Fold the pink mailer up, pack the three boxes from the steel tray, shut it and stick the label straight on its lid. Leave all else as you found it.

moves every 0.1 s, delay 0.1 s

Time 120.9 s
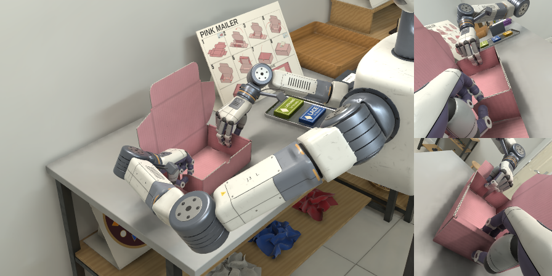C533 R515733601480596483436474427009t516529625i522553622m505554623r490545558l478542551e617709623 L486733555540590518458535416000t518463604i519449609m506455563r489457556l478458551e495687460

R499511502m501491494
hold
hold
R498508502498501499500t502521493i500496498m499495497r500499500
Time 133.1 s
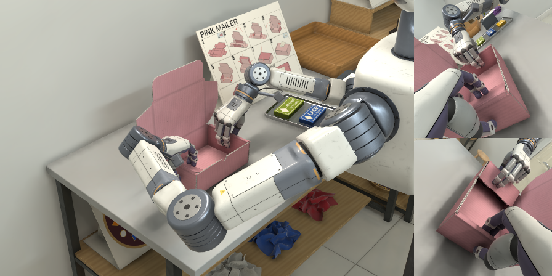C533 R515734602485599494435486426004t517537624i523555623m506556623r490545557l478542551e614706625 L483728558513597518443523421042t515480624i524423625m507423624r490459565l479461559e494684459

L497513499488500509500t500495500i500503500m500504500r500500498
L496510498493500505500t500496500i499504500
Lt500496500m500504500r500500499l500500499
Lt500496500i500504500m500504500
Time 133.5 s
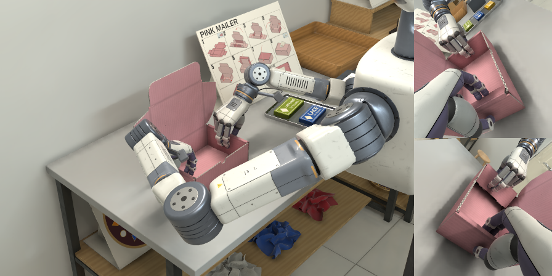C533 R514734602484599495435486425004t517537624i523556624m506556624r490545558l478542551e614706625 L482731556505600507442509419035t515476624i523426625m507425625r490459563l479461557e493682461

L498502500m500505499
Lt500496499i500505499m500505499
Lt500496499m500506499
L497502499503500497500e500499495
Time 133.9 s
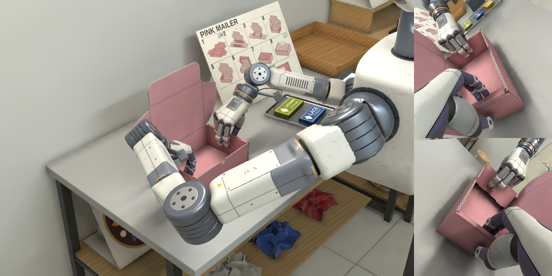C533 R514734602484599494435485425004t517537624i523556624m506556624r490545558l478542551e614706625 L482731556505600507442509419031t515474624i524429625m507427625r490459563l479461557e493682461

L495502496509500493500t501496499
L494501495511499492500
L495502496507499494500i500503500
hold
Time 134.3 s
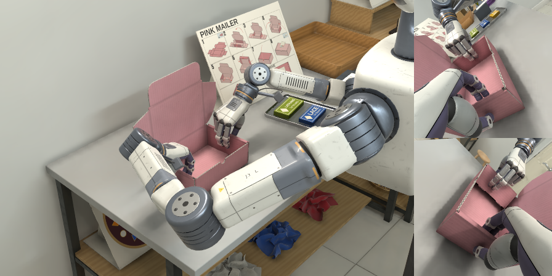C533 R514734602484599495435485425004t517537624i523556624m506556624r490545558l478542551e614706625 L481731555512598518443522421027t516471623i524429625m507428625r490459563l479461557e494684458

Lt500499500
hold
Rt503534483 L498503500
Rt503532483i498489495m499488493 L498507499502500498500
Rt503531485 L498512499504500497500
